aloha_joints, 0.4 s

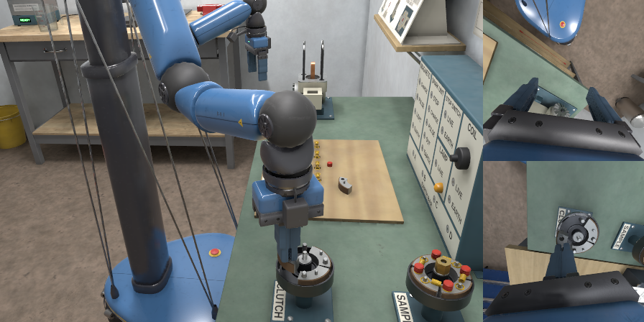R joints 49 24 80 0 -104 20, 408 -593 143, 0 0 -100, 93 36 0, 4. L joints 21 -25 136 0 -112 5, 259 284 154, 0 0 -100, -44 90 0, 94. Torso joints 776. Base. Camera 438 -1113 593, -15 86 -48, 99 15 -5
[0.363, -0.432, 2.380, -0.003, -1.947, 0.094, 1.00, 0.854, 0.427, 1.392, -0.001, -1.821, 0.347, 0.04, 0.776, 0.000, 0.000, 0.000]

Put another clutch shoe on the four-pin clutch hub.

[0.362, -0.432, 2.380, -0.003, -1.947, 0.094, 1.00, 0.854, 0.420, 1.334, -0.001, -1.754, 0.347, 0.00, 0.776, 0.000, 0.000, 0.000]
